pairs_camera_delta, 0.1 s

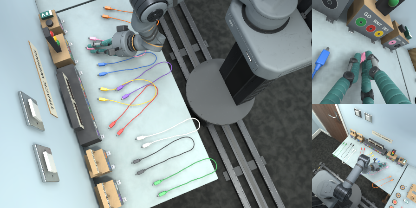R -268 -239 1163, -87 -1 49, -46 -30 -83, 14. Base. Camera 1078, 0 -26 -96

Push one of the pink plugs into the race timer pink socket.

position x=+3 y=-6 z=-20 rotation rx=+0.0 ry=+0.4 rz=-0.6 grip=-14 | base forward=+0 left=+0 turn_left=+0.0
